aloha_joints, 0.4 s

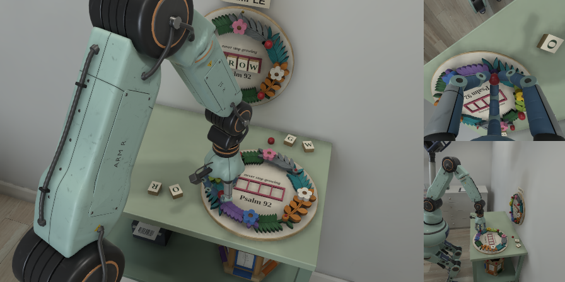R joints 19 18 123 7 30 -55, 354 -133 56, 0 0 -100, 87 50 0, 16, tips 0 -16 146, 14 8 146, -14 8 146. Torso joints 231. Base. Camera -280 -272 812, 72 19 -67, 29 -96 4
[0.340, 0.319, 2.145, 0.117, 0.518, -0.958, 0.11, 0.000, -0.016, 0.146, 0.014, 0.008, 0.146, -0.014, 0.008, 0.146, 0.231, 0.000, 0.000, 0.000]

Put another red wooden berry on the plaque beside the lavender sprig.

[0.339, 0.329, 2.147, 0.117, 0.505, -0.957, 0.01, 0.000, -0.007, 0.142, 0.003, 0.002, 0.140, -0.001, 0.001, 0.140, 0.231, 0.000, 0.000, 0.000]
